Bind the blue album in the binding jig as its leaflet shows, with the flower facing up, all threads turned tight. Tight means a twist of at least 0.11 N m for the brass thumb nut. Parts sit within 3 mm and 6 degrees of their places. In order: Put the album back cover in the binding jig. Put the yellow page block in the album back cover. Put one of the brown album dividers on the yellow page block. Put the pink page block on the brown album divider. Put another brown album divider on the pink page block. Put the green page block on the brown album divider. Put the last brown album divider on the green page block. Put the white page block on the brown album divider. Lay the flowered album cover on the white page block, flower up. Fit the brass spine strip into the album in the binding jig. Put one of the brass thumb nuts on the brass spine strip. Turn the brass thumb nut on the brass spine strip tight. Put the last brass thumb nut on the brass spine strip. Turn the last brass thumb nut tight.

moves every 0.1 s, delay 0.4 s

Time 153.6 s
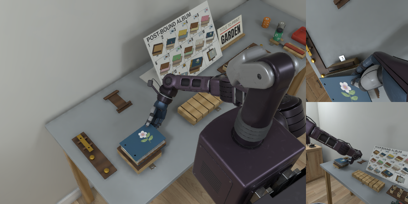C551 R491755428454515413491597522000t511534604i519545605m502542605r490541602l477541592e566698426

hold
Rt502527486i497487494r501497499
R501499499
hold
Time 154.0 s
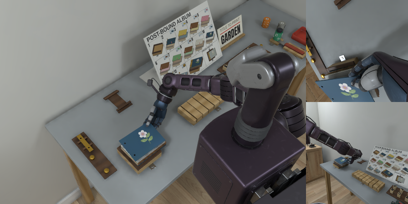C551 R491755428454515413491597522000t509534604i519545605m502543605r488542602l477541592e566698426

hold
hold
R500496500498500503500
R502493501495500506500
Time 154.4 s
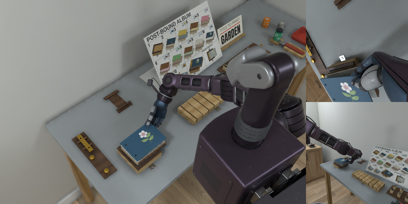C551 R491755428454515413491597522000t510534604i517545605m502543605r489541602l477541592e566698426

R505493504494500506500
R509495507496500504500
R512498511
R515501513500499500500
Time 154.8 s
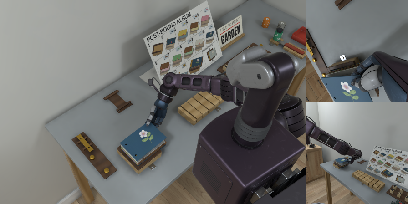C551 R491753428453510412487597519000t510534604i517545605m502543605r489541602l477541592e567699426

R516504513501498498500
R514507511501498496500
R509505507
R503501502501499498500
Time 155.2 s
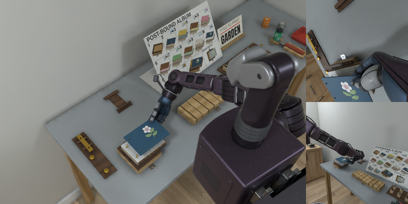C551 R496752433453506412484597515000t510534604i517545605m502543605r489541602l477541592e567699426

Rt503526486m502488492
hold
R498499498
R492497496502501498500m501489494
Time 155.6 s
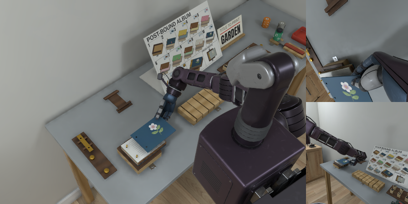C551 R500755437455509411487598516000t510534604i517545605m502543605r489541602l477541592e565698426

R485494493503501495500
R483494490502501495500e497493504
R485497488501500497500
R488501488
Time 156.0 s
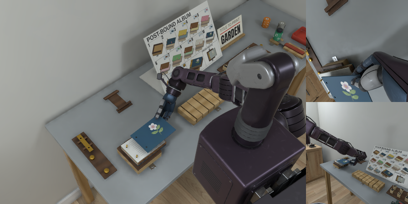C551 R499754436455510411489598517000t511534604i517545605m504543605r489541602l477541592e565698426

R491503490
R494505493
R497506496
R499505497
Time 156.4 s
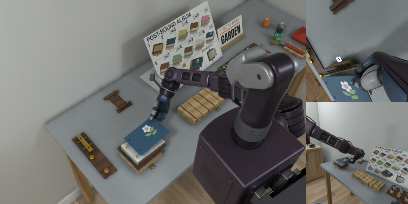C551 R493753432455514412494598519000t511534604i517545605m503543605r489541602l477541592e563696427

R499504496
R499503496
R499502496
R499502498501500499500
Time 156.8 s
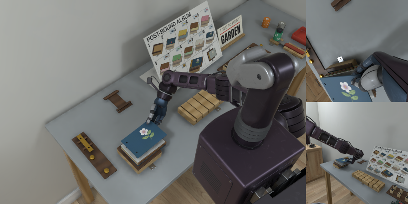C551 R491756430455514412493598519000t511534604i517546605m503543605r489541602l477541592e562698426

R500502499502500499500t502525487r501496498
R500498500503500497500
R500496499504500496500
R499496498503500497500
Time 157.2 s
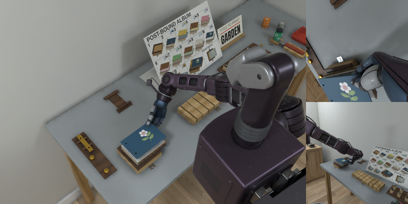C551 R491757429456515412494598519000t511535604i517546605m503543605r489541602l477541592e561698425

hold
hold
hold
R500494499499500501500
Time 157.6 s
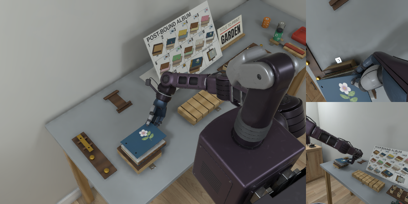C551 R491756429456520412498597523000t511535604i517546605m503543605r489541602l477541592e563697427

R501489500497500503500
R504488503497500503500
R507491505498500503500
R511495509
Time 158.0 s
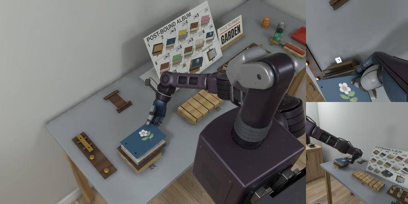C551 R491755429456520412497597523000t511535604i517546605m503543605r489541602l477541592e563697427

R516500512499500501500
R517506511499499500500
R515509508499498501500
R509506504
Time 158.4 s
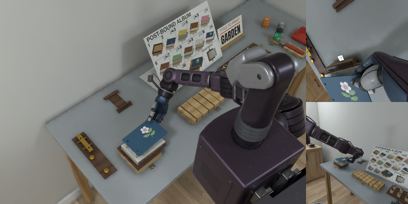C551 R494752432455515412493598520000t511535604i517546605m503543605r489541602l477541592e566696428

hold
R500500498
R500500498
hold
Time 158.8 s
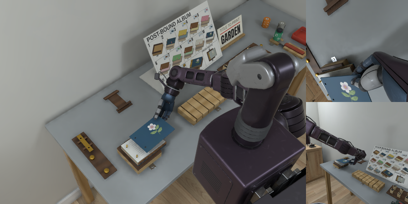C551 R500754436457513411492598519000t511535604i517546605m503543605r489541602l477541592e566697427

hold
R492496495503501500500
R485494490506501501500
R483494487505501501500
R485498487503501501500
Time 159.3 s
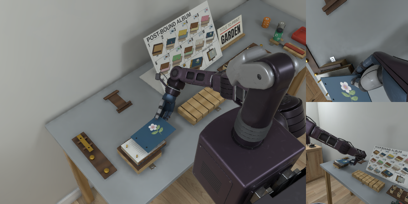C551 R500755436457514411492598519000t511535604i517546605m503543605r489541602l477541592e566697427

R488502488e496500499
R491504490e495500499
R494505493
R498506495
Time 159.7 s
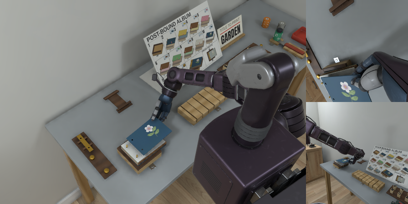C551 R495753433456518412491597525000t511535604i517546605m503543605r489540602l477541592e568697428

R499505497t503525488m501488493
R499503497
R499502496
R499502496m500489493
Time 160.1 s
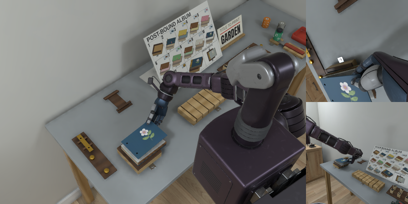C551 R491755429455519413491596525000t511535604i517546605m503543605r489540602l477541592e566697427

R500502498501500499500
R500501500502500498500t502525487m500491494
R499497500504500496500m498493496
R498494499505500495500m497495497
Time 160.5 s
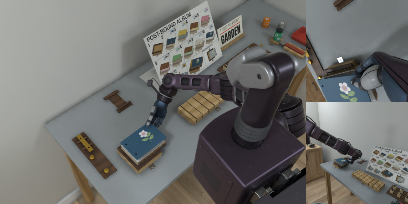C551 R491757428455519413491596525000t512534604i517546605m504543605r489540602l477541592e566698426

R499495498
Rm500490494
Rt501524488i500485493m501488493
hold
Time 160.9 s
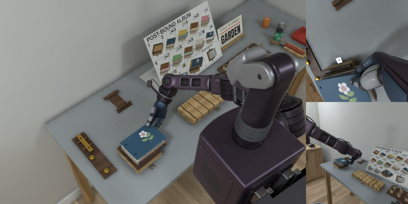C551 R491756429456523413495596529000t513535604i517546605m506543605r489540601l477541592e566696428

R499499499m498492496
R500494499498500502500m501487492
R501489500496500504500
R505489503496500504500m501488493r502495498
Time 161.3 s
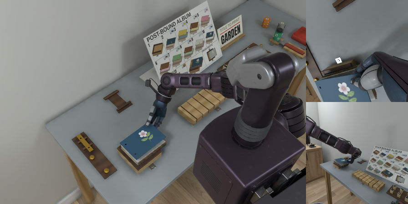C551 R491756428456526414496595530000t513535604i518546606m504543605r489541602l477541592e567696428

R508493507498500503500t500525487m499491495
R512498510498500501500
R515502512498499500500m501489493r501495497
R516506513498499500500i496486493m503486491
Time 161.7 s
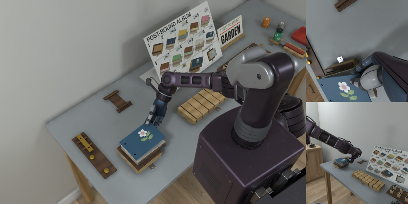C551 R491753429456521413493596527000t513534604i520545605m505542605r489541602l477541592e568696428

R514508511497499500500
R509506506t499527486i496486493m501490494r501497498
R503502501i494486493m500492495r501496498
Ri496487493r501497498
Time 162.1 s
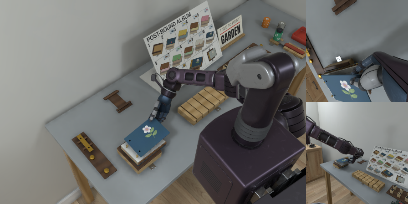C551 R498753434456517412491597524000t514533604i521544605m503541604r490539601l477541592e569696428

Ri501489495m500492495
R499499498500499500500i502491496m498495497r500499499
R495498497500499504500
R491496494499500508500
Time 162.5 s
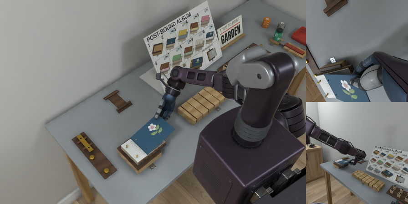C551 R500755436456515411491597521000t514533604i515544604m505541604r490537600l477541592e568697428

R488497491499500508500i500486494m500490494r500499499
R488498489499500507500
R487500488
R488501488m498495498
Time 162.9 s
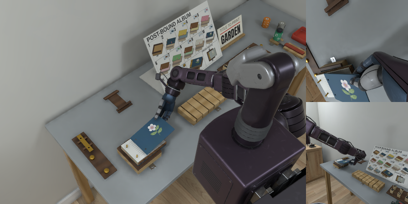C551 R499754436456514411487597521000t514535604i517546605m504542605r490539600l477541592e567697427

R492503491t497527486m497496499
R496506493
R498507495m499492495
R498505496i496487493m500490494
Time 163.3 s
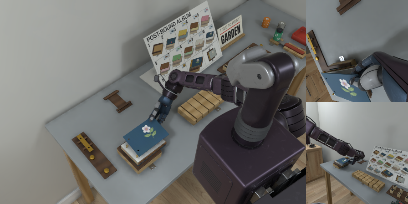C551 R494754432456509411480596520000t515533604i521544605m507542605r490540600l477541592e566699426

R499504496
R499502496
R498502496i493487494m498495498r501496498
R498501497501500500500
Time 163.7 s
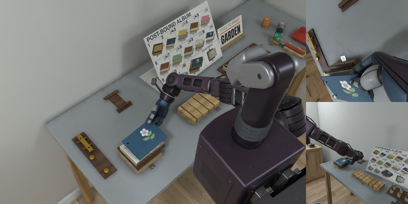C551 R492756430456509411479596520000t514534604i521544605m504543605r489541601l477541592e564701424

R499500498502500499500i493486493
R500498498503500497500m499492495
R499496499504500495500
R499494499505500495500i497486493m500490494r501496498e507490508
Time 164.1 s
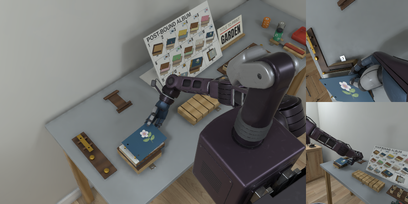C551 R492757429456509411480596520000t514533604i524543604m506543605r489542601l477541592e564701424

R499495499504500496500i498487494
R500497499
Rt501526486i500489495m498494497
hold
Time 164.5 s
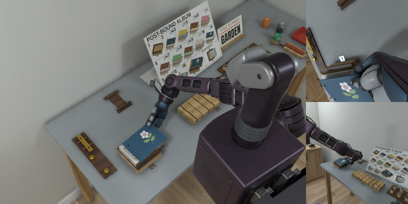C551 R492756429457516411485596525000t512534604i518544605m505543605r490542601l477541592e566699426

R499499499499500501500
R500495499497500503500t501525487m499490494
R501491499495500505500
R505491502496500505500m501488493r500497498
